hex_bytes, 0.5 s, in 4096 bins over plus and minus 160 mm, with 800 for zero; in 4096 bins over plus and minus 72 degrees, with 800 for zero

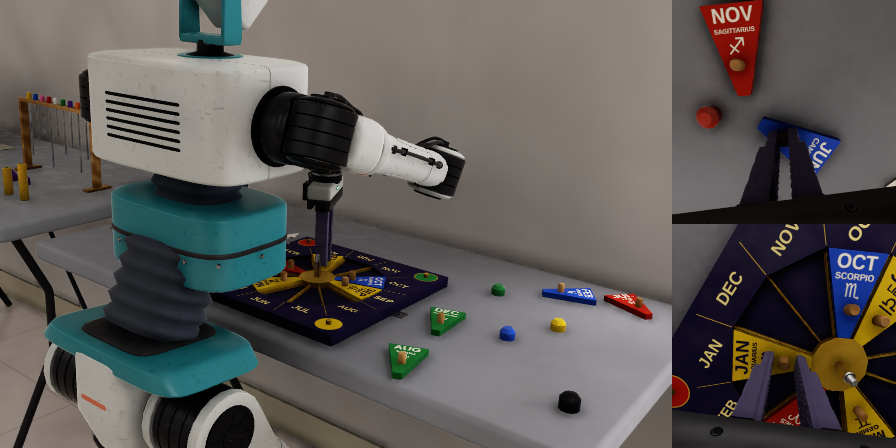R -7 533 1514, 0 100 -1, -20 -1 -98, 26. L -227 546 1872, 0 100 0, 100 0 -4, 12. Base. Camera 573, 1 29 96, 100 -4 0

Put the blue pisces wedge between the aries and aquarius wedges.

A617EB6427FF8257BECB54759695BD7F97F2985FFF800800800
